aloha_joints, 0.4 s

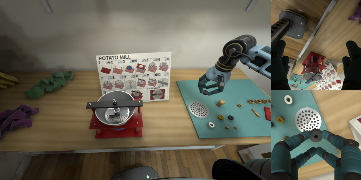R joints 96 86 -90 109 -89 95 147, 411 -417 1019, 1 -2 -100, 55 83 -1, 17, tips 19 -16 130, 19 17 131, -19 6 127, -19 -5 127. L joints 93 116 -59 113 -63 115 28, 248 472 1162, 8 -22 -97, 93 36 0, 112, tips 19 66 131, 19 -66 131, -19 -66 131, -19 66 131. Torso joints 717. Base. Camera 128 -13 1414, 64 -11 -76, -16 -99 0
[1.621, 2.029, -1.036, 1.970, -1.098, 2.011, 0.487, 1.00, 0.019, 0.066, 0.131, 0.019, -0.066, 0.131, -0.019, -0.066, 0.131, -0.019, 0.066, 0.131, 1.679, 1.498, -1.579, 1.904, -1.551, 1.657, 2.565, 0.15, 0.019, -0.016, 0.130, 0.019, 0.017, 0.131, -0.019, 0.006, 0.127, -0.019, -0.005, 0.127, 0.717, 0.000, 0.000, 0.000]

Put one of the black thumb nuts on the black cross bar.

[1.621, 2.021, -1.025, 1.961, -1.094, 2.022, 0.492, 1.00, 0.019, 0.066, 0.131, 0.019, -0.066, 0.131, -0.019, -0.066, 0.131, -0.019, 0.066, 0.131, 1.838, 1.213, -1.665, 2.060, -1.416, 1.665, 2.541, 0.02, 0.019, -0.002, 0.125, 0.019, -0.007, 0.120, -0.019, -0.003, 0.122, -0.019, 0.005, 0.122, 0.713, 0.000, 0.000, 0.000]
